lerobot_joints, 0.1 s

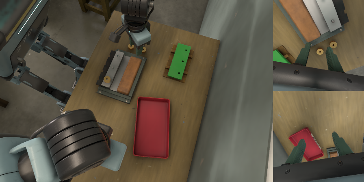R joints 150 51 -101 98 -72 98 -43, 517 -287 201, 0 0 -100, -100 0 0, 66. L joints 123 28 -84 108 92 -96 -51, 466 82 82, -1 0 -100, -75 67 0, 39. Torso joints 311. Base. Camera 597 -279 663, -12 32 -94, 94 33 0
{"right_j1.pos": 150.5, "right_j2.pos": 50.7, "right_j3.pos": -100.8, "right_j4.pos": 98.3, "right_j5.pos": -71.7, "right_j6.pos": 97.7, "right_j7.pos": -42.6, "right_grip.pos": 60, "left_j1.pos": 123.0, "left_j2.pos": 27.6, "left_j3.pos": -83.8, "left_j4.pos": 108.3, "left_j5.pos": 92.1, "left_j6.pos": -95.7, "left_j7.pos": -51.0, "left_grip.pos": 36, "t1.pos": 310.6, "forward.pos": 0.0, "left.pos": 0.0, "turn_left.pos": 0.0}

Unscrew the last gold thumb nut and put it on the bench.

{"right_j1.pos": 150.5, "right_j2.pos": 50.7, "right_j3.pos": -100.7, "right_j4.pos": 98.3, "right_j5.pos": -71.7, "right_j6.pos": 97.7, "right_j7.pos": -42.6, "right_grip.pos": 60, "left_j1.pos": 123.1, "left_j2.pos": 22.2, "left_j3.pos": -83.5, "left_j4.pos": 107.6, "left_j5.pos": 92.2, "left_j6.pos": -96.2, "left_j7.pos": -72.3, "left_grip.pos": 36, "t1.pos": 310.2, "forward.pos": -0.1, "left.pos": 0.1, "turn_left.pos": 0.0}
